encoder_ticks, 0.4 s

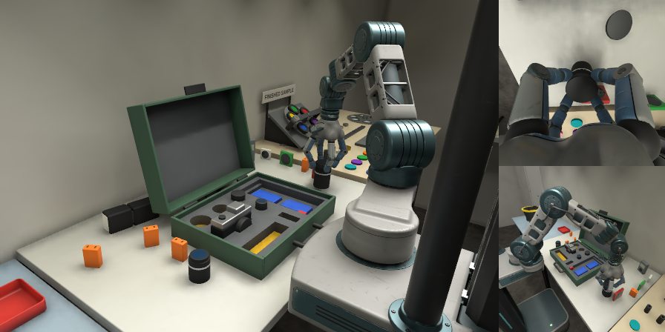R joints 80 -35 32 97 0 51 3, 382 -455 92, 0 0 -100, 67 -74 0, 51, tips 0 -35 157, 35 0 157, 0 35 157, -35 0 157. Torso joints 591. Base. Camera -92 680 563, 53 -76 -38, -81 -58 4
2959,1648,2409,3157,2048,2627,2083,51,0,-35,157,35,0,157,0,35,157,-35,0,157,591,0,0,2048

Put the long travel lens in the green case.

2934,1623,2298,3205,2048,2688,2133,37,0,-25,153,17,0,150,0,17,151,-17,0,150,591,0,0,2048
